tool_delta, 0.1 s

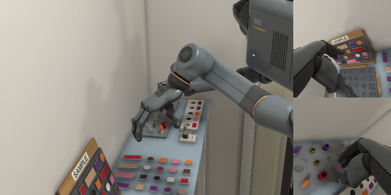R 49 739 1489, 0 100 0, -42 0 91, 27, tips 17 25 124, 25 69 125, 6 68 125, -13 40 67. L 5 547 978, 0 100 0, 96 0 29, 96, tips 17 13 122, 29 -106 123, 6 -107 125, -18 -107 121. Base. Camera 821, -2 42 91, 100 4 0

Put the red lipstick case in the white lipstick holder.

R519489500500500495501t500500500i500500500m500500500r500500500 L500500500 B499500479
